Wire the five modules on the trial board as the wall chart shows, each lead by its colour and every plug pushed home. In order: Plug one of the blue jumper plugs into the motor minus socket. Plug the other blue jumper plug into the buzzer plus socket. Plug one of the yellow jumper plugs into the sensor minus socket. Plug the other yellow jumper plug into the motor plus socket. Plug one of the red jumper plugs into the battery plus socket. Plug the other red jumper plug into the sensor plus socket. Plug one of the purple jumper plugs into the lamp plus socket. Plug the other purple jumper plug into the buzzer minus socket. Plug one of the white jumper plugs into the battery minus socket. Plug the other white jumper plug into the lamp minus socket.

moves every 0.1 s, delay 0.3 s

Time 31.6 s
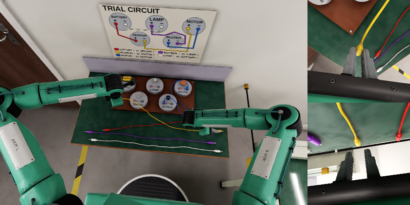C565 R586754325576564495506500600022e610659302 L450716352485598514533518407011e374641312

R501507499
hold
hold
R500500499500500500478
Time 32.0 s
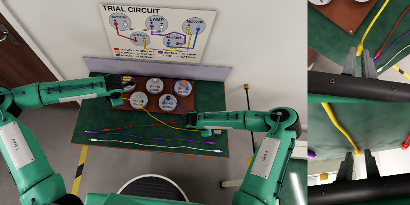C565 R588759325576564495506500600022e611662302 L450716352485598513533518407011e374641312

hold
hold
hold
hold
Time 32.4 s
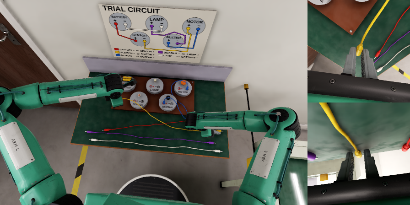C565 R588759324577564495506501600011e611662302 L450716352485598514533518407011e374641312

hold
R500494501502501501500
R499487502503502503500
R497476504505504507500
R494467505506506510500
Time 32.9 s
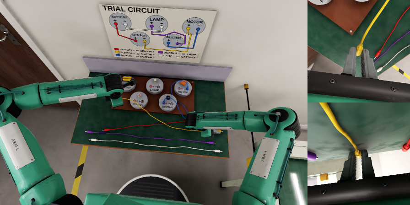C565 R588759324577564495506500600011e611662302 L450716352485598513533518407011e374641312

R493460508508508512500e518473485
R491458510509509513500e520474482
R490456511510509514500e520478480
R490457512510509514500e519482480
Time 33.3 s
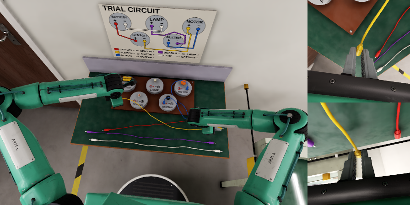C565 R586748327568573495513494599011e618653296 L450716352485598513533518407011e374641312

R487461515510509514500e513485485
R484468518510509514500e508490490
R479476524510509515500
R476483528510509515500
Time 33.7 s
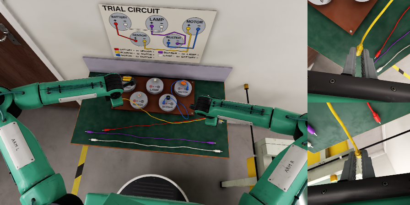C565 R582730332552585499529483594011e626645288 L450716352485598513533518407011e374641312

R474487530510509515500 L503499501501499498500
R474488531510509514500 L507498503502498495500
R473489531510508514500 L512497505503496490500
R472490532510508515500e493505508 L517496508505494487500
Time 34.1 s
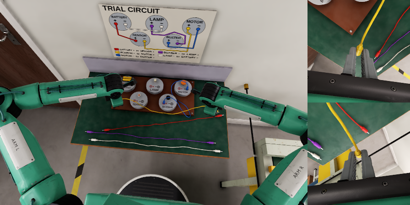C565 R573721343533594507545478586011e626644287 L450716352485598514533518407011e374641312

R471494534511509515500e490505510 L520496511506493485500
R470498537511509515500 L523497512506494484500
R468503538511509515500 L526500513506493483500
R467504539511509515500 L528502515506493483500e501512503
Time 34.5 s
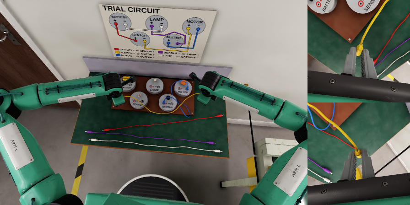C565 R561717357514597517561478576011e623645291 L456715355499598518542517411011e372643311

R468505540511509515500 L531506516506493483500e505514506
R469505539510509514500 L532508516507493483500e507518507
R471510534510508514500 L530514515506494484500e508520507
R476515528510508514500 L524519512506494486500e507523506
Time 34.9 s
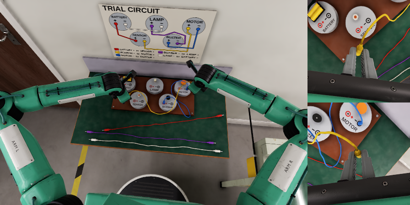C565 R548718374497595531575482564011e617651297 L467716361520594527555513417011e372649312

R485525517510508513500 L516526507505495488500
R493532506510507512500 L509533503504496489500
R499540498508506511500 L503538500504496490500
R501539495507506510500 L501536499504496492500
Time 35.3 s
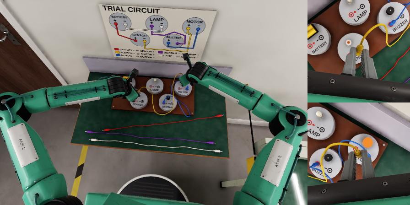C565 R537724389483588545585490551011e613660301 L479723368536585537564506424011e374658314

R502531495506505507500 L500528498503497494500
R501520496504503505500e503516495 L500518498501499496500
R501509498 L500508499e500503500
hold
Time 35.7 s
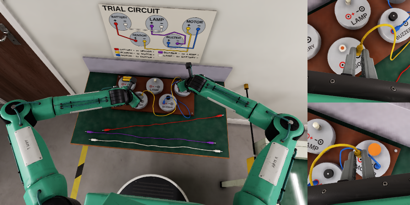C565 R536740388475579556591498542011e616673296 L480738369545578544569501427011e372671312

L500499499
hold
hold
hold
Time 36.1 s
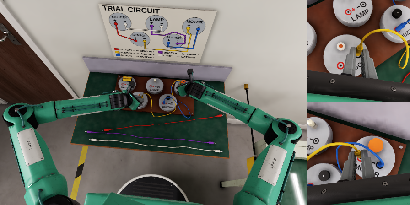C565 R537743388474577559591500541011e617674296 L480741369546577544569500428011e372672312

hold
hold
hold
hold
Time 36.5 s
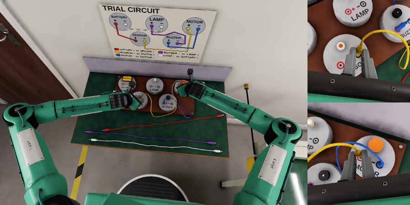C565 R537743388474577559591500541011e617674296 L480741368546577544569500428011e372672312

hold
L500499499502499498500
L501500499504499497500
L501501498506500495500
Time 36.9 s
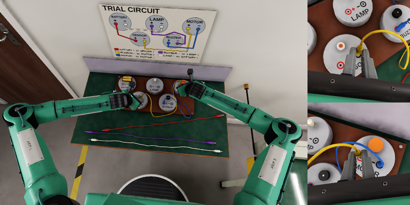C565 R537743388474577559591500541011e617674296 L480741368546577544569500428011e372672312

L501501498507500492500
L501501498508500491500
L500502498508500492500
L501501498507500494500
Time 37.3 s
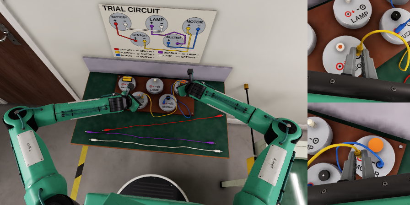C565 R537743388474577559591500541011e617674296 L481742368552570550570500428011e369677308

L501500498505500495500
hold
L500500499
hold
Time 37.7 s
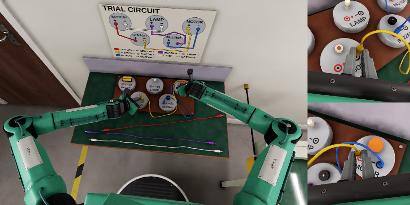C565 R537743388474577559591500541011e617674296 L481742368558559556570500428011e366685303

hold
R500501498 L500501499
R500504498 L500502499
R500505499 L501503500
R500505499 L501503500
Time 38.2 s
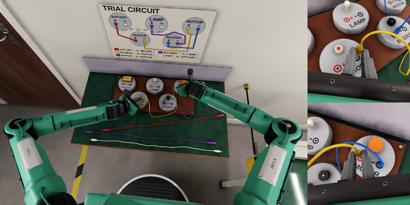C565 R537743388474577559591500541011e617675296 L481743368558559557570500428011e366686303

R500505499 L500503499
R500504499 L499503499
R500504499 L500503499
R500504499 L500504499
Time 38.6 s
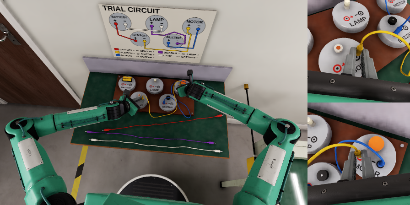C565 R537746388474577558591500541011e616676296 L481745368558559556570500428011e366687303

R500503500
R500502499
hold
hold
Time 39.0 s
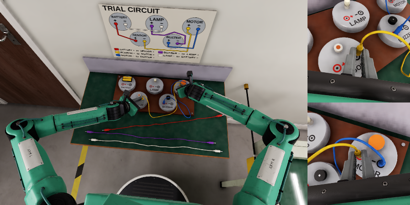C565 R537748388474577559591500541011e616677296 L481745368558558557570500428011e366688302

L499501499
L498499498
L498498498
hold
L500500499
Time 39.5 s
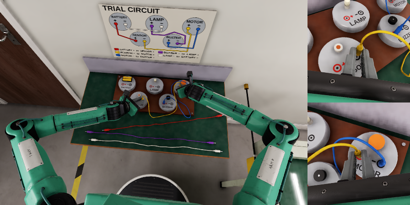C565 R537748388474577559591500541011e616677296 L480745368558559557570500428011e366687302

L500503499
L500503499
L500504499
hold
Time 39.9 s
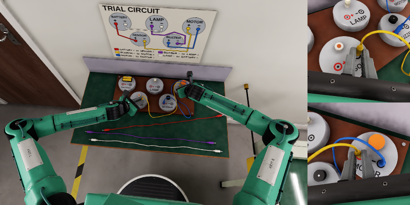C565 R537748388474577559591500541011e616677296 L480745368558558557570500428011e366688302

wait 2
R500501499 L500502499
R500502499 L500503499
R500503499 L500504499
R500505499 L500505499
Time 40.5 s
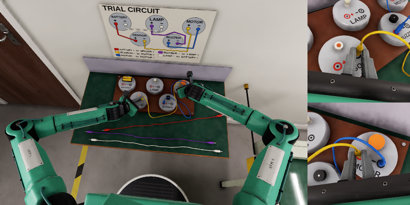C565 R537748388474577559591500541011e616677296 L480746368558558557570500428011e366688302

R500504499 L500504499
R500504499 L500505499
R500506499 L500506499
R500507499 L500507499
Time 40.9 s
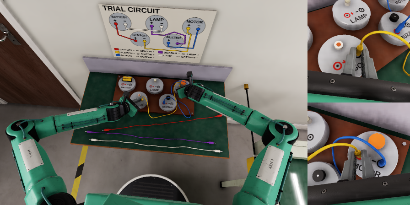C565 R537749388474576559591500541011e616678296 L480747368558558557570500428011e366689302

R500507499 L500508499
R500508499 L500509499
R500509499 L500509499
R500508499 L500507499
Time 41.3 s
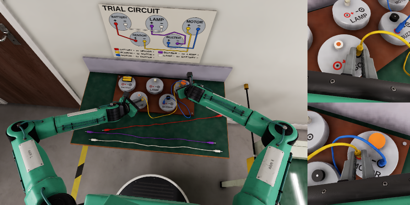C565 R537749388474576560591500541011e616679296 L480747368559557557570501428011e366690301

R500508499 L500508499
R500509499 L500510499
R500510499
hold
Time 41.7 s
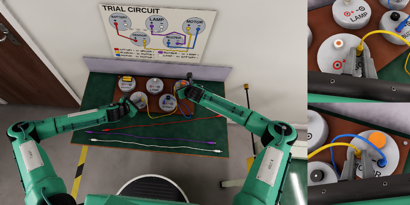C565 R537750388474576560591500541011e615679296 L480748368559557557570501428011e367691301

hold
R500504499 L500502499
R500499499 L500499498e502491506
R500498499 L500498498e501491505
Le501495503
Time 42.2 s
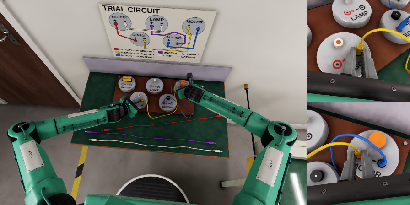C565 R537750388474576560591500541011e616680295 L480749368559557557570501428011e367691301

hold
hold
hold
hold
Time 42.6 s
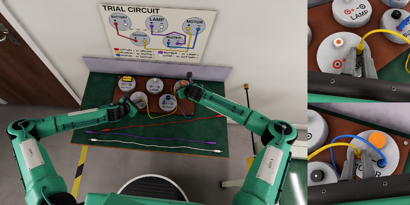C565 R537750388474577559591500541011e616679296 L480749368558559557570500428011e367689302

R501497499
hold
hold
R500498499
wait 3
R500499498500500500514 L500498499500501500514
R500499498500500500513 L500498499500501500513
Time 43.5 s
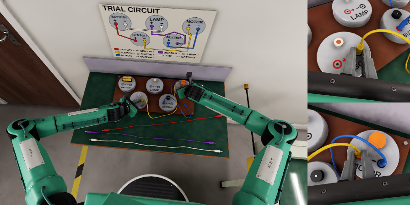C565 R537750388474577558591500541011e616679296 L480749368558559557570500428011e367689302

L500499499500500500500
R500500499 L500500499
R501498498 L499498498
R503492495501500500500 L496493496
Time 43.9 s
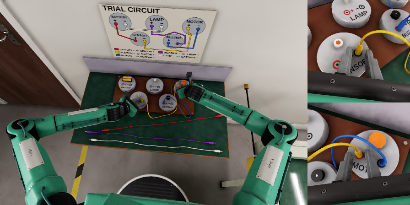C565 R537750388474577558591500541024e616679296 L480749368558559556569500428024e367688303

R505485491500499499500 L493486493500500501500
R508477487499498496500 L490478490498501504500
R509472485497496493500 L490472488496502508500
R509469487494493490500 L490470490495503512500
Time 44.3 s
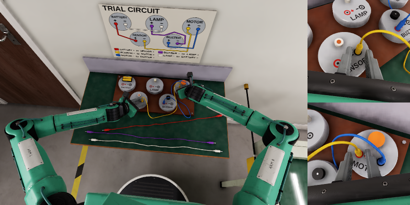C565 R538747386474577558591499541024e618677294 L479746367558559556569500428024e365686302

R509469490492491487500e497466507 L492469491493504515500
R510469491492490486500e494466508 L492470492492505516500
R511472490492489485522 L491473491492505517522
R513479488492489485500 L489480489492505517500
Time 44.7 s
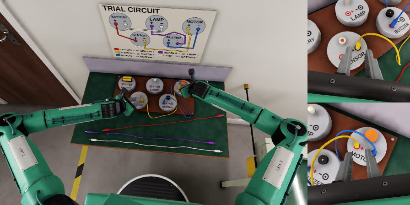C565 R542735381480584550586490550024e620666294 L474734362550571549566506425024e363670305

R515488486492490485500 L488488486492505517500
R518495485492490485500 L487495485492505517500
R519500483492490485500 L486500484492504517500
R520501483493490485500 L484502484491504517500e514483509
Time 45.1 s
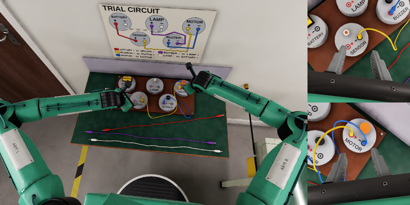C565 R547726376492592538574480564046e619655296 L470726358534586537558512420046e366655308

R520502482493490485500e496490502 L485501484492505517500
R520501483492490485500 L484500484492505518500
R520500483492490485500 L484500483492504517500
R520501483492490485500 L484501484492504517500
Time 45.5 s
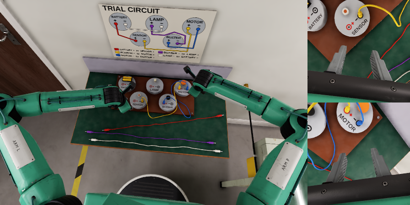C565 R555727369508596528558473577046e619651295 L464726351514596525549515414046e371648311

R520501483492490485500 L485501484492505517500
R520500484492490485500 L485500484492505517500
R520501484493490485500 L484500484492504517500
R519503484493490485500e493493504 L484503485492504517500e521493511
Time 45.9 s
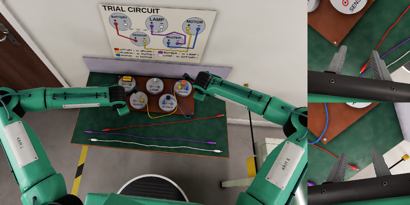C565 R564727362525595519539472588046e618647296 L457727345491599513539516410046e377644315

R518507485492491485500 L486507485492504517500
R516513486492491485500 L487512486492505517500
R515518487493490485500 L488517488492505517500
R514520488493490485500 L489521488493504516500
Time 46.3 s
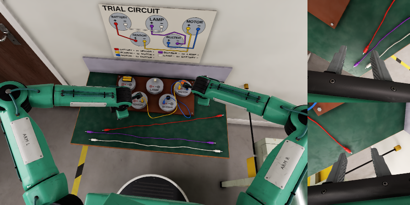C565 R572729356543589514520476595046e616644296 L450729339467594503530514406046e385641319

R514521488492490485500 L489522488493504516500
R513522488492490485500 L489521488492505517500
R513521488493490485500 L489520489492505517500
R512520489493490486500e491517507 L490520489493504515500e531516511
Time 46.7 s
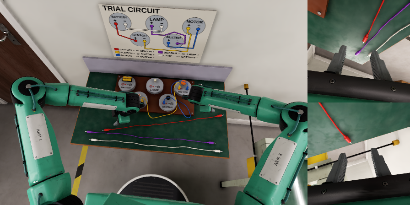C565 R578737352558581512503483599046e613646299 L446736334448586497522510403046e393644323

R511516490494492488500e495520505 L492517491494504513500e525516508
R508512492495494491500e495516504 L494512493496503510500e520512506
R504507495497496494500 L496507495498502506500e511509503
Le504506501
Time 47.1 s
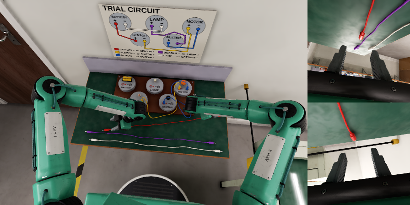C565 R584746347573568513485497599046e608653303 L441746330428569492513502401046e407652329

hold
hold
hold
hold
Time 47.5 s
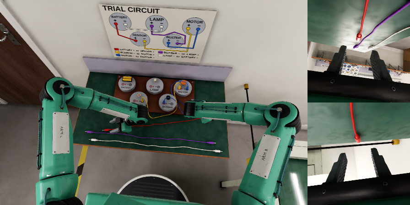C565 R585748346576564514481500598046e607655304 L440748329424564492511501401046e410654329

hold
R500500499 L499500499
hold
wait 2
R504503500500500500476 L495503499500499500473
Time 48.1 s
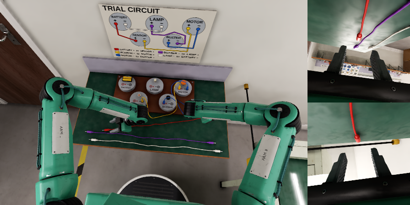C565 R585749346575564514482500598046e607655304 L440748329424565492511501401046e410654329

R509507501 L490506499
R515512502 L484511499500499500500
R517515503e508514495 L481515499e495505499
R514517502e509520494 L485517499500499500500e495510500
R509516501e505518496 L492516499e497512500
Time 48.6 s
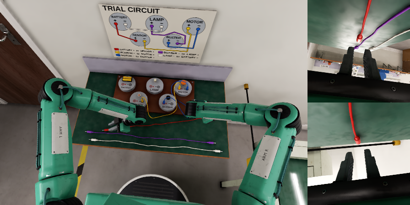C565 R589752346576564514482500598022e609657303 L436751329424565491512501401019e407656329

R503512500 L496512499
R500505500501500500500 L498506499500500500500
R499502499 L499503499
hold
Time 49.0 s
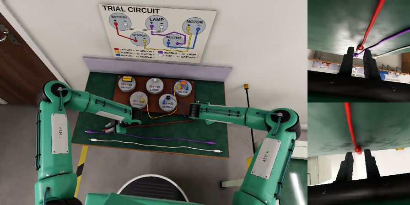C565 R593759347576564514482501598022e611663301 L432758329424564490513500401019e406659328

hold
R499500499500500500478 L499502499500500500481
hold
hold
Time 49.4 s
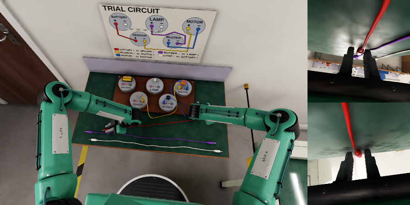C565 R593759347575564514482500598022e611664301 L432758329424564490513500401019e406660328

hold
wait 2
R498494500501501502500 L500496500501500498500
R496488501502502504500 L500489501502499496500
R492478501503504506500 L500478503503498493500
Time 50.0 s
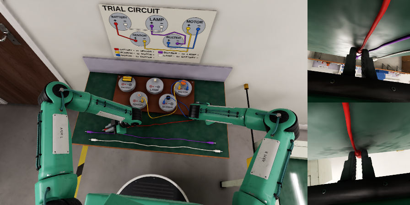C565 R593759347576564514482500598011e611664301 L432758329424564490513500401010e406660329

R488469500504506509500 L501470505504497491500
R484463501506508512500 L502463508505496488500
R481461502506509514500e511481491 L502460510505496487500e468469485
R479459503506509514500e510481492 L503458511506496486500e468470482
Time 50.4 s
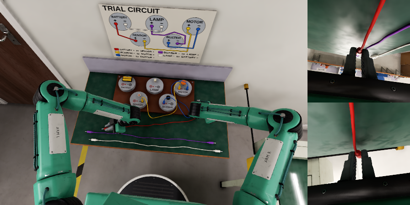C565 R590753348572569513486496599011e615660299 L432752330429570491515502401010e399653326

R477459503507509515500e509483492 L503458512506496486500e468474480
R474462503507510515500 L503462513506495486500e470479480
R470466504507510515500 L504465516506495486500
R461474506507509515500 L506473521506496486500
